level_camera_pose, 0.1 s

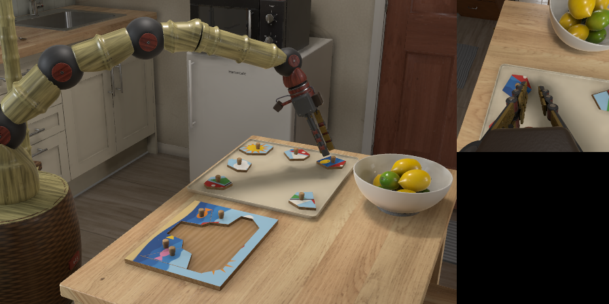R 285 664 1651, 42 90 -12, -25 -1 -97, 26. Base. Camera 743, 0 38 92, 100 0 0
R571666663542590488475499403026 B500500500

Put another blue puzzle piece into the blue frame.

R578668670544589492483500401026
